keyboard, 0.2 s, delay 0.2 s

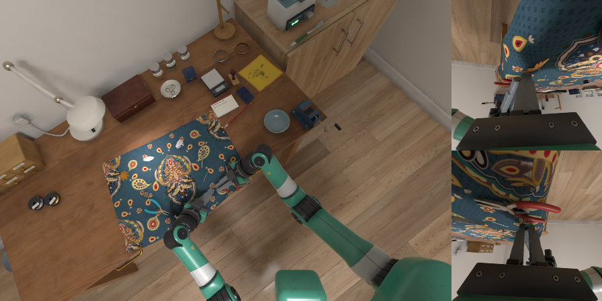R -117 928 154, -67 68 -30, 42 0 -91, 8. L -150 931 137, 31 68 66, -90 0 43, 0. Base. Camera 1697, -9 95 31, 100 10 0

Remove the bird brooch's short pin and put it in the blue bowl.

R> d1
